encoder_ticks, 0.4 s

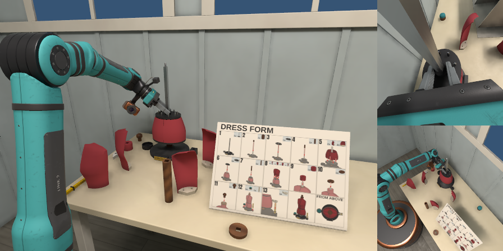R joints 15 9 101 -50 70 -80, 695 -335 216, -9 -73 -68, -99 11 0, 29. Base. Camera -418 -327 582, 92 -9 -37, -10 -99 -2
2217,2156,3194,1477,2849,1135,29,0,0,2048

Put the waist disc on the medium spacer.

2217,2154,3196,1479,2845,1137,44,0,0,2048
